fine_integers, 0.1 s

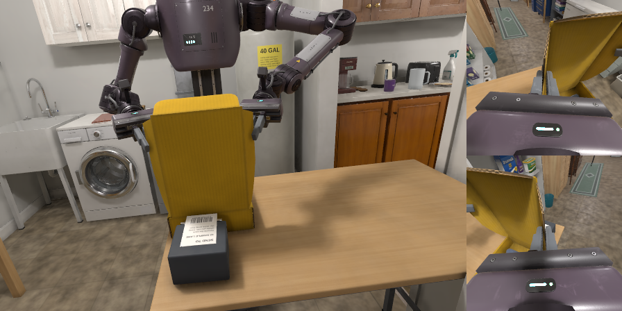R 552 -155 256, 81 41 -42, 45 -89 0, 6. L 555 94 256, 80 -43 -42, -47 -88 0, 8. Base. Camera 1169 -1 436, -93 7 -35, 10 99 -8
55240,-15522,25621,-23866,-5708,-15235,604,55545,9401,25609,23736,-5978,15179,780,0,0,0

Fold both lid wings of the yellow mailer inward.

55240,-15503,25541,-23878,-5713,-15218,771,55546,9389,25523,23739,-5978,15162,870,2,-16,-1
